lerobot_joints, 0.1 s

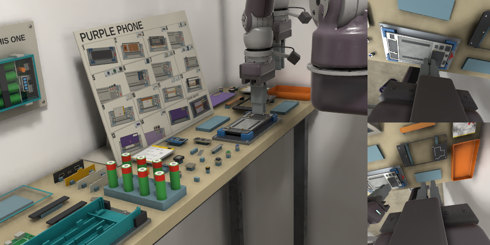R joints 12 17 23 116 0 24 -12, 370 -257 127, -1 0 -100, 0 -100 0, 12. L joints -43 42 14 101 -2 22 45, 347 -80 51, 1 1 -100, 0 -100 -1, 6. Torso joints 773. Base. Camera -137 954 394, 54 -78 -31, -83 -55 -7
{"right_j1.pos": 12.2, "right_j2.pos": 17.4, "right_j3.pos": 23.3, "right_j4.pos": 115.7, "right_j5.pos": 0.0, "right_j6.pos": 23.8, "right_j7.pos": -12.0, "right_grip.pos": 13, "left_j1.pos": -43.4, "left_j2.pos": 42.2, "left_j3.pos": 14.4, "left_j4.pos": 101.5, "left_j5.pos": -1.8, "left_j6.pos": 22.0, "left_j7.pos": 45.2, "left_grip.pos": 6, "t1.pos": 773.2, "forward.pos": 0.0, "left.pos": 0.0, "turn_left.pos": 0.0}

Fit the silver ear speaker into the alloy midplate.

{"right_j1.pos": 12.2, "right_j2.pos": 17.4, "right_j3.pos": 23.3, "right_j4.pos": 115.7, "right_j5.pos": 0.1, "right_j6.pos": 23.8, "right_j7.pos": -12.0, "right_grip.pos": 13, "left_j1.pos": -46.3, "left_j2.pos": 45.7, "left_j3.pos": 12.8, "left_j4.pos": 96.2, "left_j5.pos": -0.7, "left_j6.pos": 24.9, "left_j7.pos": 47.1, "left_grip.pos": 0, "t1.pos": 773.2, "forward.pos": 0.1, "left.pos": 0.2, "turn_left.pos": 0.0}
